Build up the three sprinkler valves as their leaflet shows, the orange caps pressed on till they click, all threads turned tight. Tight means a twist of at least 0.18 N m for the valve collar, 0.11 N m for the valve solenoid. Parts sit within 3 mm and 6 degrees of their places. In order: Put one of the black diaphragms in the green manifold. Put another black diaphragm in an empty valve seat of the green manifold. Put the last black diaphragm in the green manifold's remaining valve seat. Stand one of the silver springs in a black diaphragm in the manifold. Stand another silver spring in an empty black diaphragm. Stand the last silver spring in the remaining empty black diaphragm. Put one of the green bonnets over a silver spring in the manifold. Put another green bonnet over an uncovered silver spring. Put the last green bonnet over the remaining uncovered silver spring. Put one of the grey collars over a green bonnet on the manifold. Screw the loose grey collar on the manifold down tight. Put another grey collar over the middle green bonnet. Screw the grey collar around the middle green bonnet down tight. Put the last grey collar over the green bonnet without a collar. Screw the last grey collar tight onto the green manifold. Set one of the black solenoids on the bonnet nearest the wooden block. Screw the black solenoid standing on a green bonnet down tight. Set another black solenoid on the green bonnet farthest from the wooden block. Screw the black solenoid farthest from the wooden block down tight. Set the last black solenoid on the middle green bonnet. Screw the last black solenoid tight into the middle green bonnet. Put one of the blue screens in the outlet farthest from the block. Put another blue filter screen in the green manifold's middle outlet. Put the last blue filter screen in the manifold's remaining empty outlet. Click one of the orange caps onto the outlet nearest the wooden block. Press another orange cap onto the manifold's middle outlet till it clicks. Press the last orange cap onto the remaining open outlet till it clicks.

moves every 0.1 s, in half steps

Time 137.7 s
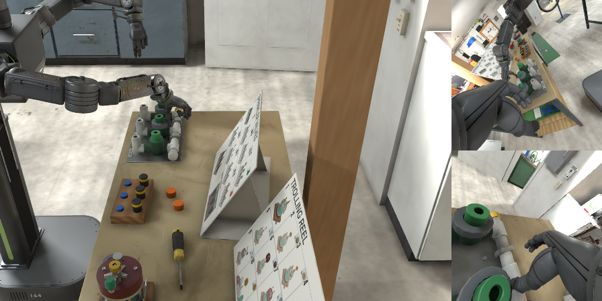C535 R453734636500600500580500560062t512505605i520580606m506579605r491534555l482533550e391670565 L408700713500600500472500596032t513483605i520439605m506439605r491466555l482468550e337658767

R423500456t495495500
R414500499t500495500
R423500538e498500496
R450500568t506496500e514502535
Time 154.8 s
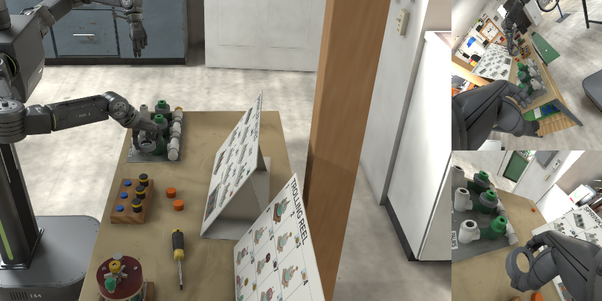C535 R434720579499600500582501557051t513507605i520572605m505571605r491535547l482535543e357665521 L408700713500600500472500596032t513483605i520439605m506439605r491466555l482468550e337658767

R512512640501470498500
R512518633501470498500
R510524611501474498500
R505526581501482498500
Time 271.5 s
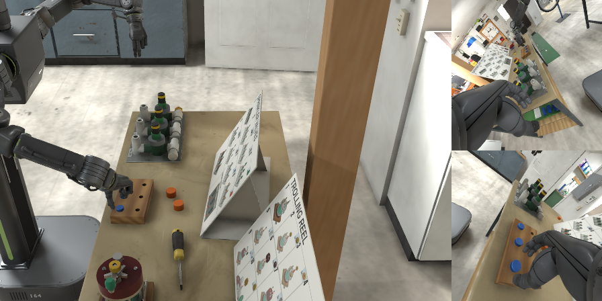C535 R419734522500600500539500592042t512512605i520567605m505567605r492534555l482533550e344667516 L408700713500600500472500596032t513483605i520439605m506439605r491466555l482468550e337659767

R499498502
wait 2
R499506502t500501500i500499500m500499500
R500512503t500505500i500495500m500495500
R500520503
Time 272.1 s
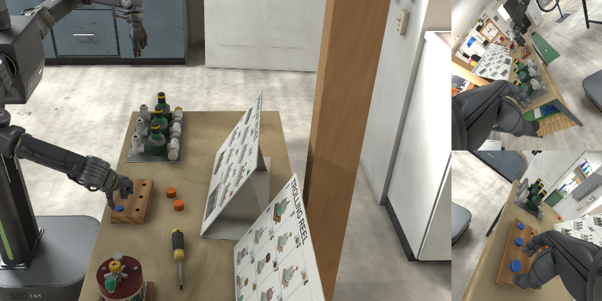C535 R419734522500600500539500592039t512513605i520565605m505565605r492534555l482533550e345667516 L408700713500600500472500596032t513483605i520439605m506439605r491466555l482468550e337659767

R499524502t500505500i500495500m500495500
R499528502t500504500i500496500m500495500
R497528500t500504500i500496500m500495500
R497520500t500505500i500496500m500495500
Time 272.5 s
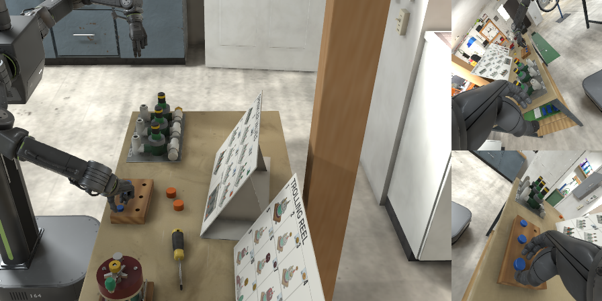C535 R419739522500600500539500592028t513519605i520559605m505559605r492534555l482533550e346668516 L408700713500600500472500596032t513483605i520439605m506439605r491466555l482468550e337659767

Rt500505500i500496500m500495500
Rt500505500i500496500m500495500
Rt500505500i500496500m500495500
Rt500506500i500496500m500497500
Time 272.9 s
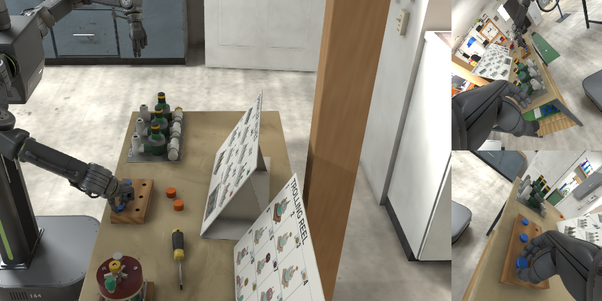C535 R419740523500600500539500592019t513523605i520555605m505553606r492534555l482533550e347669517 L408700713501600500472500596032t513483605i520439605m506439605r491466555l482468550e337659767

Rt500504499i500499500m500499499
R497502500t501510497i500497499m500496498r500500499l500500499
Rt501515495i499495498m500494497r500500497l500500498
Rt501516495i499493498m500493497
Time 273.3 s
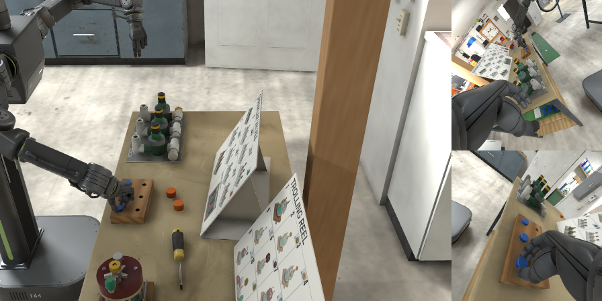C535 R419740522500600500539500592016t513525604i520554605m505553605r492534554l482533548e347669517 L408700713500600500472500596032t513483605i520439605m506439605r491466555l482468550e337659767

Rt501516495m500492497l501500498
R499498502i499492498r500500498l501501498
R499488502500502500500r500500498
R499470502500504500500r500500498l500500498
R498436503501506498500
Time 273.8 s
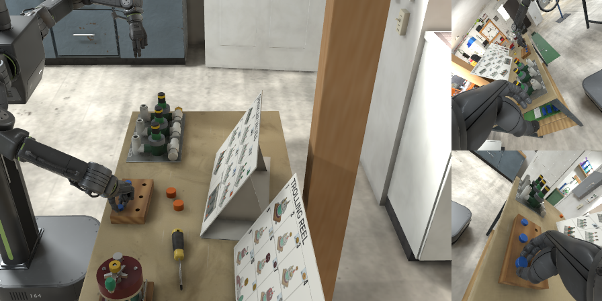C535 R419739523500600500540500592016t512525604i520554605m506553605r492534551l483533546e346668516 L408700713500600500472500596032t513483605i520439605m506439605r491466555l482468550e337659767

R496408512501510498500t502515495r500500498l500500498
R497402545500512500500
R498412580500514500500
R499430613500514500500r500501498l500501499
